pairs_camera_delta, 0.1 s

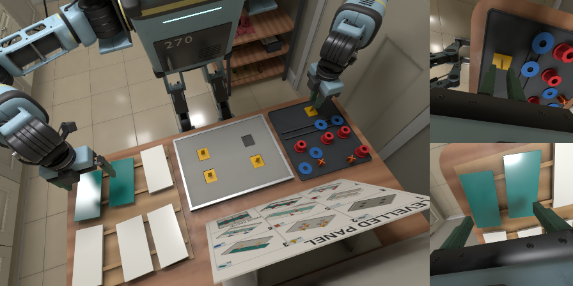R -340 100 658, 8 51 86, 96 -28 8, 110. L 330 -137 795, 7 51 86, 28 82 -50, 20. Base. Camera 701, -7 -50 -86

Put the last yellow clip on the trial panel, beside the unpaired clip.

R: position x=+0 y=+0 z=+0 | L: position x=+0 y=+0 z=+0 rotation rx=+0.0 ry=+0.2 rz=+0.4 | base forward=+0 left=+0 turn_left=+0.0
